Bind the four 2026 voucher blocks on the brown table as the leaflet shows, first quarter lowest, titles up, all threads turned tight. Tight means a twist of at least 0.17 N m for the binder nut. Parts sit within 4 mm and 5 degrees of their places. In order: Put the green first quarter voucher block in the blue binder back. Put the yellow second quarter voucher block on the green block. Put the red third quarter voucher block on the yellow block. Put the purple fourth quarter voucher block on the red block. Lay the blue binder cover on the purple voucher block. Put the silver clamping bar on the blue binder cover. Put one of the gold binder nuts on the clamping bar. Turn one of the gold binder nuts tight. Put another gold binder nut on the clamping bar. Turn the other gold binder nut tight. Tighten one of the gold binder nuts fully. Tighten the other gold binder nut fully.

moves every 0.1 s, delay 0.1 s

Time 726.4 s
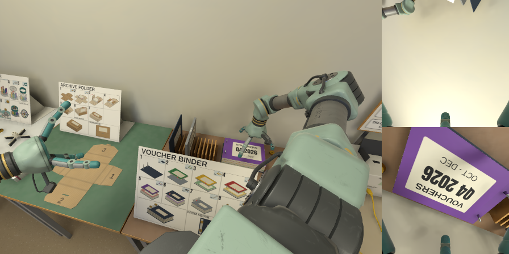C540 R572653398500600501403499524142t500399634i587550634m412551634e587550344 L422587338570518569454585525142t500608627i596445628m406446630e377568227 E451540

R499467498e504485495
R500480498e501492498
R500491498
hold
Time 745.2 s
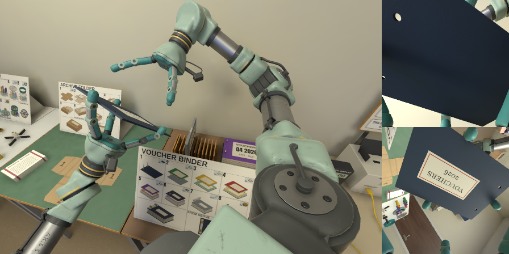C541 R470558352450565443470425441142t500391627i595555629m405555629e555555360 L460557338549435558586548481142t500599635i585451637m412450635e409612238 E451540

Lt498494503
R500498497 Lt498494503
Lt498494503
Lt498494504
Lt498494504m507507506
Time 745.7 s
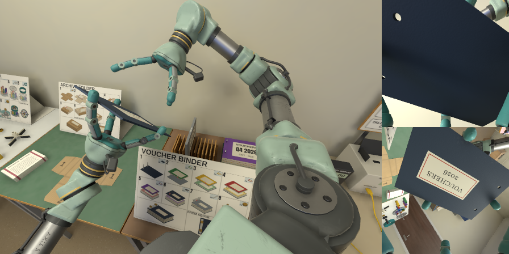C541 R470557352450565443470425441142t500391627i595555629m405555629e555555360 L460557338549435557586548481142t500599634i585451637m412450635e409612239 E451540

Lt498495504
Lt498494503m506507505
R500500497 Lt498494504
R495506492500501500500 Lt498494504
R489514486500501501500 Lt498494504
R483520480499501501500 Lt498494504
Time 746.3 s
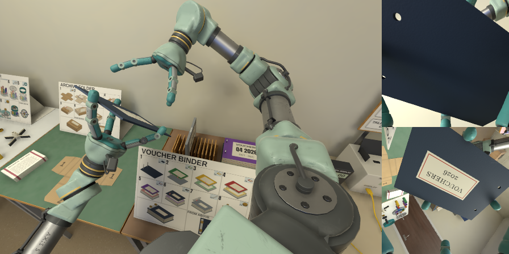C541 R470558351450565443470425441142t500391627i595555629m405555629e555555360 L460557338549435557586548481142t500600634i585451637m413450635e409612239 E451540

R481523477 Lt498494503
R481522477 Lt498494503
R483521479 Lt498494503
R484519481 Lt498494504
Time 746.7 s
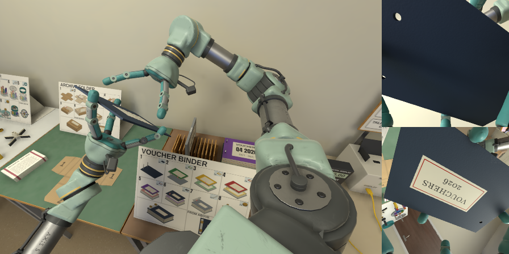C541 R464565345449564443470424442142t500391627i595555629m405555629e554559360 L460557338549435557586548481142t500600634i585451637m413451635e409612239 E451540

R486516482 Lt498494504
R490511487 Lt498494504
Lt498494504m506506505
Lt498494504
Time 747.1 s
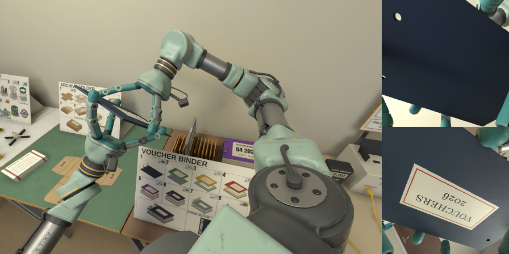C541 R459571340449564443471424442142t500391627i595555629m405555629e552563360 L460557338549435557586548481142t500600634i585451637m413451635e409612239 E451540

Lt498494504i499502501
Lt498494503
Lt498494503
Lt498494503m506507505
Lt498495503
Lt498495503
Lt498495504
R500499498 Lt498494504
Lt498494504
Lt498494504
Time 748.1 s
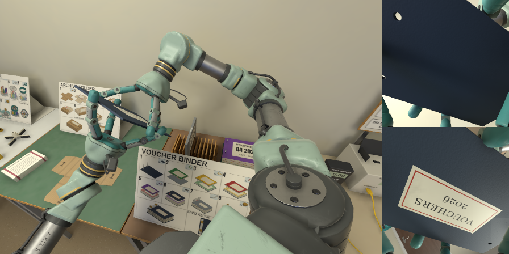C541 R459572340449564443470424442142t500391627i595555629m405555629e552563360 L460557338549435557586548481142t500600634i585452637m413451635e409612239 E451540

Lt498494504
Lt498494504
R500498498t500508507i492495505m508495505 Lt498494504
Rt500512510i489493508m511494508 Lt498494503
Rt500511510i489494508m511494508 Lt498494503
Rt500513510i502502499m503498503 Lt498494503m505506504
Rt500513509i503503498m498501499 Lt498494503
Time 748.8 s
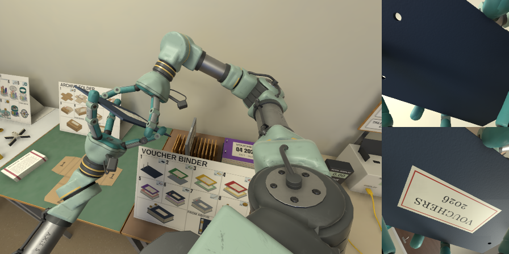C541 R459572340449564443470424442142t500401636i589550634m412550634e552563360 L460558338549435558586548481142t500600634i585452637m413451635e409612239 E451540

Rt500502500i495498503m503499501 Lt498494504
Rt500501499i487492509m508496505 Lt498495503
Rt500501499i484490510m512494507 Lt498495503i498500501m505507505
Rt500503501i487494507m511496506 Lt498495503
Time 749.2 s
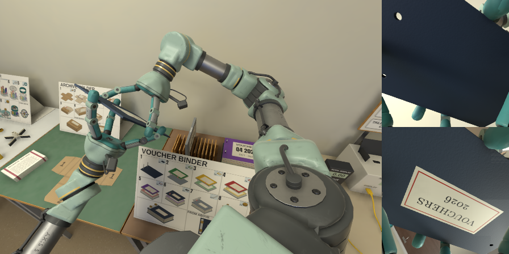C541 R459572340449564443470424442142t500405639i589551634m412550634e552563360 L459557338549435558586548481142t500599634i585452637m413450635e409612238 E451540

Ri490497506m510498506 Lt498495503
Rm510500505 Lt498495503m506507505
Ri490498506 Lt498495503
Lt498495503
Lt498495503
Lt498496502m504505504
Ri489498506 Lt499499501i499500501m501502502
Rt500502501i488498506 Lt500501499i501500499m499500499
Rm510499505 Lt500502498i502499498m498499499
Lt500503497i503498497m497499498
Rt500501501 Lt500505497i504497497m496498498
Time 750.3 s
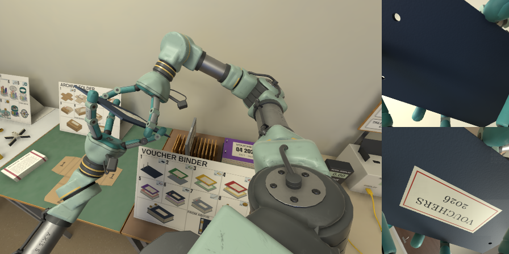C541 R459572340449564443470424442142t500406638i587549635m413549635e552563360 L460557338549435557586548481142t500601633i586451635m410448633e409612239 E451540

Lt500506496i509494493m494497496
Rm511499506 Lt500505496
Ri489498507 Lt500504497i505497496m498499498
hold
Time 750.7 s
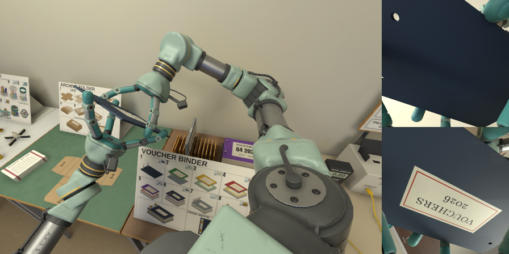C541 R459572340449564443470424442142t500405639i587549635m413549635e552563360 L460557338549435557586548481142t500607628i594446630m404445629e409612239 E451540

R501498500t500501500i488498507 L499500496
R508493507500501500500 L493507490
R518490516500503499500 L487516482501499501500
R530502526500510497500 L483522474504499507500
R540519533500516494500 L483522470507498516500
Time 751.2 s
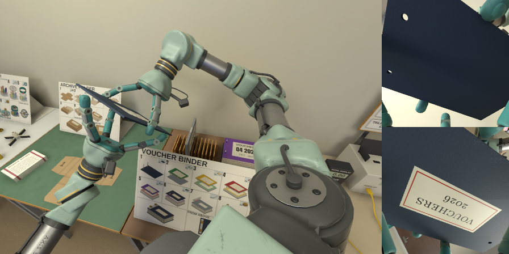C541 R461571342448564443470424442142t500406638i588549635m413549635e553562360 L458560336549435558586548482142t500609627i595445629m405445629e408613236 E451540

R546536537500521491500 L488517473512497527500
R550544539500523489500 L492512480515496536500
R551549538500524488500 L492511489517494542500
R552551538500524487500 L487514495516493545500
